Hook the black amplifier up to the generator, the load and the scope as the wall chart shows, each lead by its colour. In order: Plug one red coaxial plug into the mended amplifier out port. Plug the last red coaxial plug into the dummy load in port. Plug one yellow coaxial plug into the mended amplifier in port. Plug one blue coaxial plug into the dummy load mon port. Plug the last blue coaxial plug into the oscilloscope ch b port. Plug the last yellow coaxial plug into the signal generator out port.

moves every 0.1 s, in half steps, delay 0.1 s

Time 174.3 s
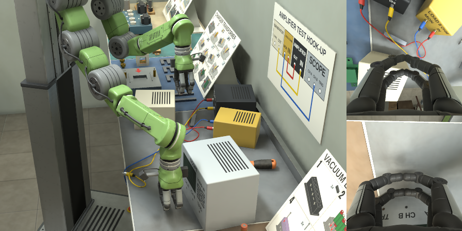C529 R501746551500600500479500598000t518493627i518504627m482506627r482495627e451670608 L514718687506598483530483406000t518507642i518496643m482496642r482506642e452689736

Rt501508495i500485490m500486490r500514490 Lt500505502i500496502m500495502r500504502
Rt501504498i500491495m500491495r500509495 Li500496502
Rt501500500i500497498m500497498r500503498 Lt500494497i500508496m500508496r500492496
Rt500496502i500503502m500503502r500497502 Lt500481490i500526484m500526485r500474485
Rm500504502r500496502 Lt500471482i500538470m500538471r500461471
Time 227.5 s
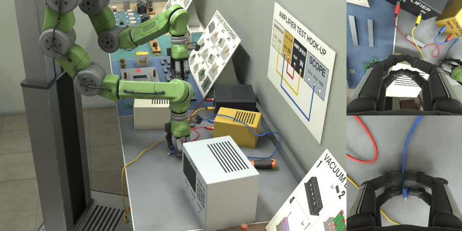C529 R509755637500600500541500409000t518492630i518507630m482513630r482489630e432684644 L510716710505598483530482406000t518508644i518495644m482494643r482507643e440685742

hold
Lt500494498i500508496m500509496r500491496
Lt500481491i500526484m500526485r500474485
R496502501i500489495m500491496r500509496 Lt500471483i500538470m500539471r500461472
R493484495t500511493i500482488m500483490r500517490 Lt500478486i500531477m500531478r500469478
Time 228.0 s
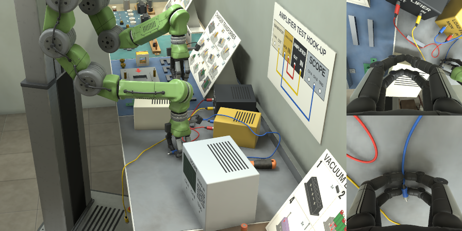C529 R509755637500600500541500409000t518492630i518507630m482513630r482489630e432684644 L510716710505598483530482406000t518506643i518496643m482496642r482505642e440685742

R488462489498502501500t500517487i500474479m500475482r500525481 Lt500485491i500523485m500522486r500478486
R475450469498526501500t500518486i500473478m500474481r500526480 Lt500492495i500514492m500513493r500487493
R460454445500552500500t500516488m500474481r500526480 Lt500500499i500504498m500504498r500496498
R453466437500566500500 Lt500505501i500496502m500496502r500504502
R456478440498572501500 Lm500496502r500504502
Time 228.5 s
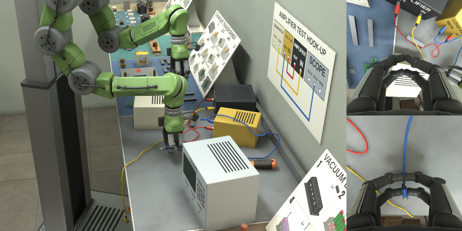C529 R501745627500600501510500401000t518495628i518504628m482511629r482489629e426683644 L510716710505598483530482406000t518509643i518495644m482494643r482507643e440685743

R461486444498574501500 Lt500503501
R465488448498572501500 Lt500491497i500512494m500512494r500488494
R466490452498572501500i500475480 Lt500479489i500529481m500529481r500471482
R469492453498572501500 Lt500471482i500538470m500537470r500463471
R472494453500570500500 Lt500478487i500530478m500530478r500470479
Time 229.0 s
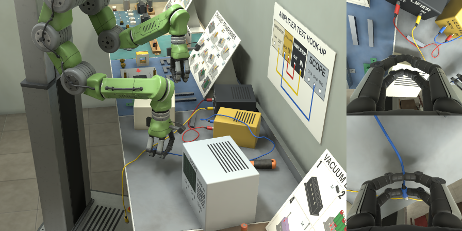C529 R492742612500600500444500417000t518495628i518504629m482511629r482489629e422683644 L510716709505598483530482406000t518506642i518497643m482496642r482505642e440685742

R475494453500570500500 Lt500485492i500522486m500522487r500479487
R478494453498572501500 Lt500492496i500514493m500513494r500488494
R482494452498572501500 Lt500499499i500504498m500503499r500497499
R486494451498570501500 Lt500505501i500496502m500495502r500505502
R489494451498570501500 Li500496502
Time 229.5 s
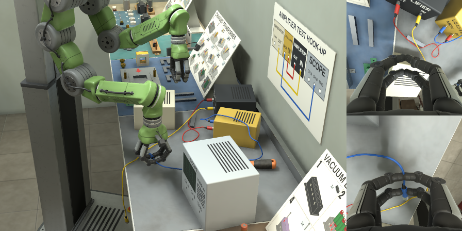C529 R486740599500600500404500471000t518495629i518504629m482511629r482489629e423684642 L510716709505598483530482406000t518508643i518495644m482494643r482507643e440685742

R492496451498572501500 Lt500503501
R495496451498572501500 Lt500491497i500512494m500512494r500488495
R499496448500570500500 Lt500478489i500529481m500529482r500471483
R502496448500570500500 Lt500471482i500538469m500538471r500462471
R506496447498572501500 Lt500478486i500531477m500531478r500470478
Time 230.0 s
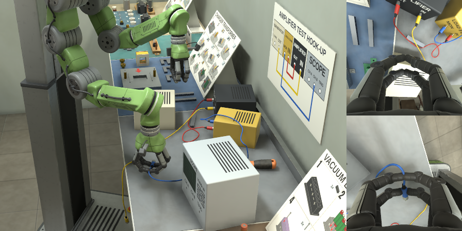C529 R486740584500600501407499537000t518495629i518504629m482511629r482489629e429684636 L510716709505598483530482406000t518506643i518496643m482495642r482505642e440685742

R508496445498572501500 Lt500485491i500523485m500522486r500478486
R514496443497572500500 Lt500492495i500514492m500513493r500487493
R518498442497572500500 Lt500499499i500504498m500504499r500497499
R521500436497570500500 Lt500505501i500496502m500496502r500504502
R524502431500570500500 Li500496502m500496502r500504502
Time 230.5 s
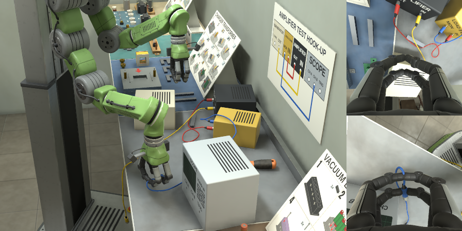C529 R490740568499600500452499588000t518495629i518504629m482511629r482489629e438683624 L510716709505598483530482406000t518508643i518495644m482494643r482507643e440685743

R533506426500560500500 Lt500503501
R539512423497546500500r500526481 Lt500492497i500512494m500512494r500488494
R539522444499526498500 Lt500479489i500529481m500529482r500471482
R534528472 Lt500471482i500538469m500537470r500463471
R522520491 Lt500478486i500530477m500530478r500470478
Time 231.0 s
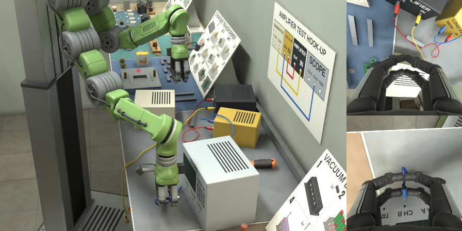C529 R500745551499600502485498599000t518495629i518504629m482511629r482489629e450675609 L510716709505598483530482406000t518506642i518497643m482496642r482505642e440685743

R507506502496500498500 Lt500485491i500522485m500521486r500478486
Lt500492496i500514493m500512494r500487494
Lt500499500i500504499m500503499r500497499
Lt500505502i500496502m500495502r500505502
Lr500505502
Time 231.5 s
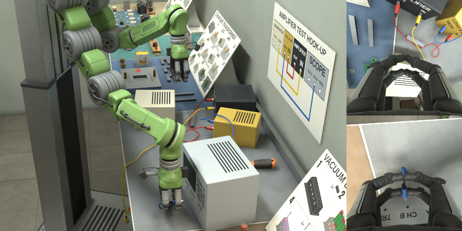C529 R501746551500600500486500599000t518495629i518504629m482511629r482489629e450675609 L510716709505598483530482406000t518508644i518495644m482494643r482507643e440685743

hold
R500500503 Lt500492496i500512494m500512494r500488494
Lt500479488i500529481m500529482r500471482
Lt500471482i500538470m500538471r500461471
Lt500478487i500530478m500530479r500469479
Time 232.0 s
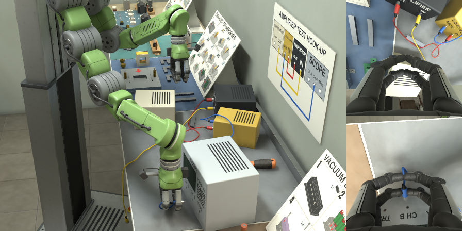C529 R501746551500600500485500599000t518495629i518504629m482511629r482489629e450675609 L510716709505598483530482406000t518507642i518497643m482496642r482505642e440685743

Lt500485492i500522486m500522487r500478487
Lt500492496i500513493m500513494r500487494
Lt500499499i500504498m500504499r500496499
Lt500505501i500496502m500496502r500504502
Li500496502m500496502
Lt500503501r500503501
Lt500494498i500508496m500508496r500491496
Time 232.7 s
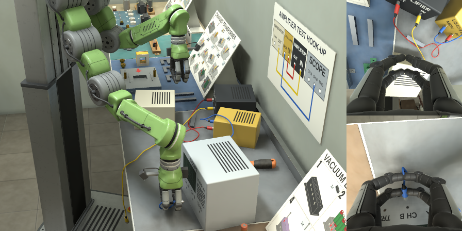C529 R501746551500600500485500599000t518495629i518504629m482511629r482489629e450675609 L510716709505598483530482406001t518511644i518493645m482492644r482509644e440685743

Lt500481490i500526483m500526484r500474484
Lt500471482i500538469m500538470r500462471
Lt500475484i500534474m500534474r500466474
Lt500482490i500526483m500526483r500474483
Lt500489494i500518490m500518490r500482490
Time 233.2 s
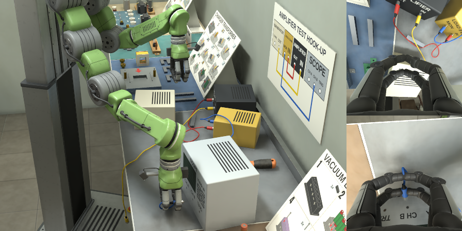C529 R501746551500600500485500599000t518495629i518504629m482511629r482489629e450675609 L510716709505598483530482406000t518507643i518496643m482495643r482506643e440685743

Lt500496498i500509496m500508496r500492496
Lt500503501i500499501m500499501r500501501
Lt500505501i500496502m500496502r500504502
Lt500504501i500496502m500496502r500504502
Lt500500499i500501499m500501499r500499499
Lt500485493i500520488m500520488r500480488
Lt500473485i500535474m500535475r500465475
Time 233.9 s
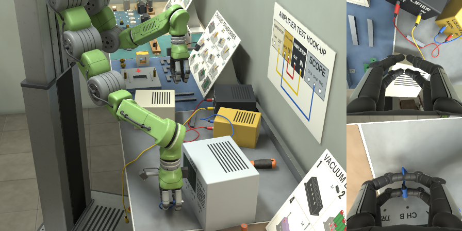C529 R501746551500600500485500599000t518495629i518504629m482511629r482489629e450675609 L510716709505598483530482406000t518509643i518496643m482494643r482507643e440685743

Lt500474483i500534472m500535472r500465472
R503498503500498500500 Lt500479487i500529478m500530479r500470479
R514500504502490496500 Lt500486491i500522485m500521486r500478486
R525500504502486493500 Lt500493496i500513493m500513493r500487493
R522498504 Lt500500499i500504499m500503499r500496499
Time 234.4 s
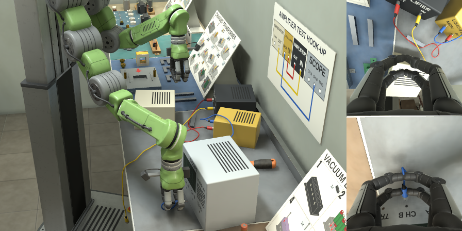C529 R504747552502600501480499598000t518495629i518504629m482511629r482489629e452675608 L510716709505598483530482406000t518507642i518496643m482495642r482506642e440685743

R515496505499496498500 Lt500506502i500495503m500495503r500505503
R512498508
R515496508
R517494507 Lt500488494i500516490m500517490r500483490
R519494510t500516488 Lt500475486i500533476m500533477r500467477
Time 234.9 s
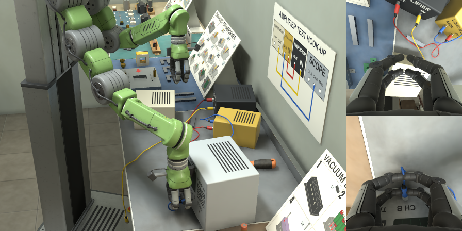C529 R508747553502600501478500598000t518495629i518504629m482511629r482489629e454673608 L510716709505598483530482406000t518510643i518494644m482493644r482508644e440685743

R522492510 Lt500471483i500537470m500537471r500463471
R525490510 Lt500478487i500530478m500531478r500469478
R519492507500500500500 Lt500485491i500523485m500522485r500478486
Lt500492495i500515492m500514492r500486492
R517494507 Lt500499499i500505498m500504498r500495498
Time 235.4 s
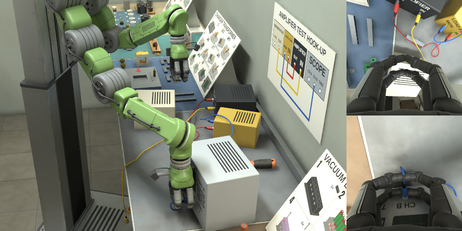C529 R510746553502600501479499598000t518495629i518504629m482511629r482489629e455672607 L509715709506598483530482406000t518507642i518496643m482495642r482505642e440685742

Lt500505502i500495503m500495503r500505503
R511496504 Lt500505502
R505496503
Lt500494498i500508496m500509496r500492496
Lt500480490i500526483m500527484r500474484
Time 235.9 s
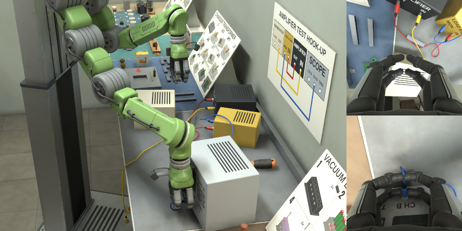C529 R510746553502600501478500598000t518495629i518504629m482511629r482489629e455673608 L510716709505598483530482406002t518511644i518493645m482492644r482509644e440685743

Lt500470482i500539469m500539470r500461471
Lt500477486i500531476m500532476r500468477
Lt500484491i500523485m500523485r500476485
Lt500491495i500515492m500515492r500485492
Lt500498499i500506498m500506498r500494498
Lt500505501i500496502m500496502r500504502
Lt500505501i500495502m500496502r500504502
